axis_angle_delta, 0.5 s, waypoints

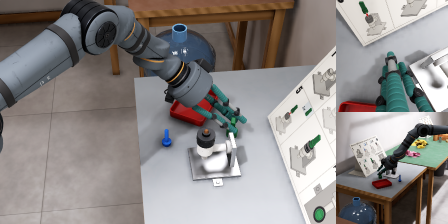R 740 197 51, 70 -18 -69, 11 -93 36, 25. Camera 485 -597 936, 7 69 -72, 99 -11 -1

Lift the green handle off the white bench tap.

position: 0.0 0.0 -0.1; rotation: 0.18 -0.96 0.22 0.2; gripper: 4.2
